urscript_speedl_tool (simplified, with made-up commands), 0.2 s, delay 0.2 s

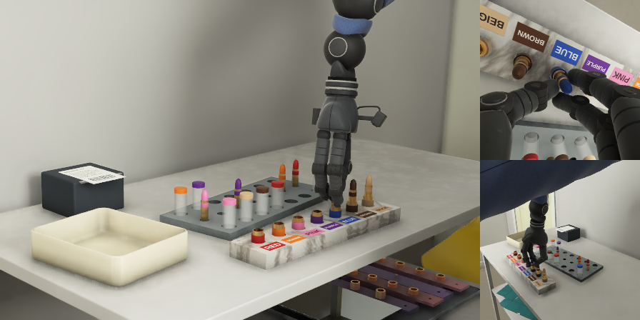R 181 401 1419, -5 98 -17, -40 -18 -90, 0, tips 0 -12 175, 15 18 180, -15 1 173. Camera 472, 1 24 97, 100 -2 0

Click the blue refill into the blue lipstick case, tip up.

speedl(in_tool([-0.008, 0.012, -0.075, 0.00, 0.00, 0.00]), a=5)
rq_move(223)
set_thumb([0.000, -0.028, 0.010])
set_index([0.000, -0.002, -0.001])
set_middle([0.000, 0.064, 0.020])
